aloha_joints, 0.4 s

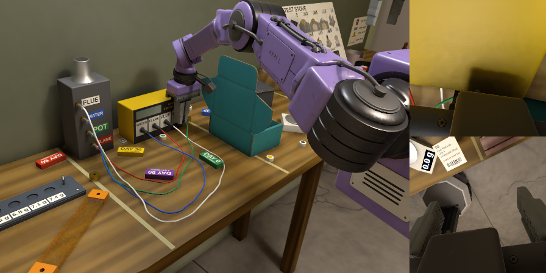R joints 144 55 51 76 67 132 146, 505 -419 346, 1 0 -100, 0 -100 0, 94. L joints 109 -9 -4 47 24 -68 38, 672 179 47, 8 2 -100, 26 -97 1, 10. Torso joints 740. Base. Camera -190 642 510, 74 -48 -47, -51 -86 7
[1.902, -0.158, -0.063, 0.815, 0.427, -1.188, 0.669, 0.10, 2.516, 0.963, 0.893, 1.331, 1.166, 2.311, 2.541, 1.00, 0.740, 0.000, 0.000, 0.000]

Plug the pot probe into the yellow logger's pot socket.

[1.888, -0.154, -0.068, 0.792, 0.420, -1.166, 0.659, 0.00, 2.498, 0.946, 0.896, 1.309, 1.173, 2.304, 2.539, 1.00, 0.740, 0.000, 0.000, 0.000]
